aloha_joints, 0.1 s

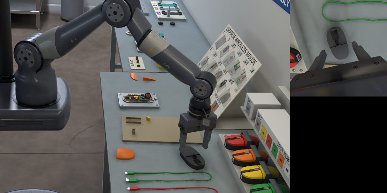R joints 28 60 59 0 61 47, 573 -271 853, -1 0 -100, -96 -27 1, 75. Torso joints 503. Base. Camera 176 -1511 1697, 16 87 -46, 99 -14 8
[0.484, 1.049, 1.027, -0.006, 1.067, 0.817, 0.68, 0.503, 0.000, 0.000, 0.000]

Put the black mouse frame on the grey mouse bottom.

[0.479, 1.075, 1.033, -0.007, 1.036, 0.821, 0.68, 0.503, 0.000, 0.000, 0.000]
